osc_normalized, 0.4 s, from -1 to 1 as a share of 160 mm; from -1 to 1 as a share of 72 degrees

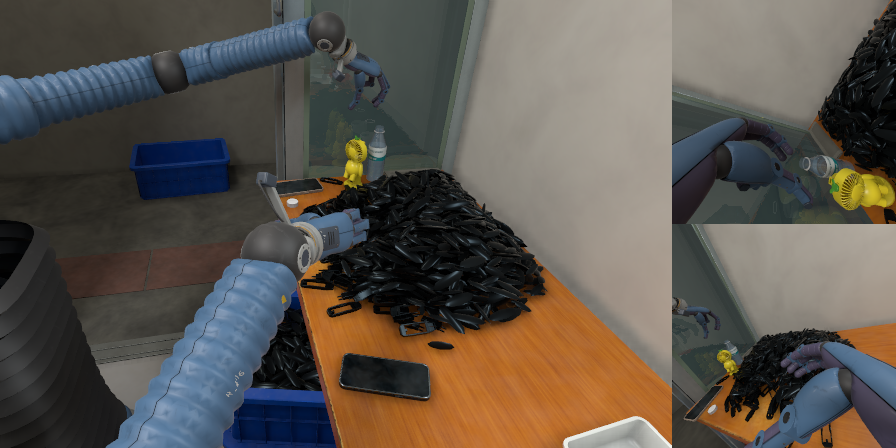R 733 -78 209, -3 89 -45, 100 3 -1, 113, tips 15 -22 140, 23 106 143, 6 106 142, -11 107 137. L 969 401 273, 12 35 -93, -99 0 -13, 55, tips 15 -7 144, 24 -76 142, 7 -77 142, -9 -31 70. Camera 595 -707 617, 23 81 -54, 97 -24 5

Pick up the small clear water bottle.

[0.133, 0.044, -0.127, 0.173, -0.002, 0.004, -0.95, 0.000, 0.000, 0.000, 0.000, 0.000, 0.000, 0.000, 0.000, 0.000, 0.000, 0.000, 0.000, 0.378, 0.142, -0.165, 0.046, -0.023, 0.008, 0.05, 0.000, 0.000, 0.000, 0.000, 0.000, 0.000, 0.000, 0.000, 0.000, 0.000, 0.000, 0.000]
